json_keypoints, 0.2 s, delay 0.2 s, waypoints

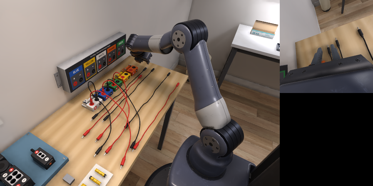R 566 -352 68, 1 -65 -76, -100 1 -3, 30. Base. Camera 146 486 625, 35 -67 -66, -86 -51 7
{"arm": {"points": [564.4, -274.7, 159.8, 591.3, -352.4, 68.8, 541.0, -352.0, 67.5]}, "base": [0.0, 0.0, 0.000]}

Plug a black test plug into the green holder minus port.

{"arm": {"points": [562.5, -268.5, 125.8, 590.5, -352.7, 41.2, 540.2, -354.0, 40.8]}, "base": [0.2, 0.1, 0.000]}
